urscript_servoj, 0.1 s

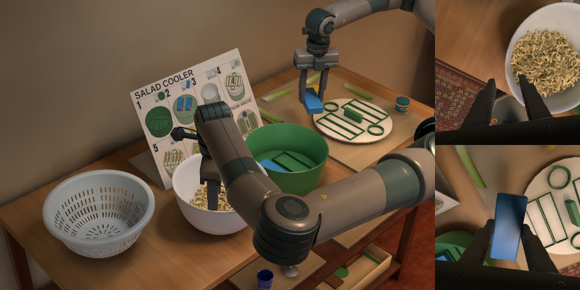R joints 103 37 -102 108 -83 83 -65, 595 -168 143, 1 -1 -100, -70 -71 0, 49. L joints 127 78 -120 116 102 -83 66, 511 442 187, 9 -15 -99, 50 -85 17, 42. Torso joints 674. Base. Camera -174 1349 1172, 48 -65 -59, -79 -61 2
servoj([1.7977, 0.6378, -1.7733, 1.8884, -1.4465, 1.4523, -1.1396]) # right
rq_move(157) # right
servoj([2.2130, 1.3602, -2.0874, 2.0209, 1.7889, -1.4445, 1.1577]) # left
rq_move(171) # left
set_torso([0.674])
set_base([0.000, 0.000, 0.0000])

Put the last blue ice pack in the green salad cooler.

servoj([1.7867, 0.5012, -1.7331, 1.9011, -1.4262, 1.4556, -1.2247]) # right
rq_move(177) # right
set_base([0.000, 0.000, 0.0001])
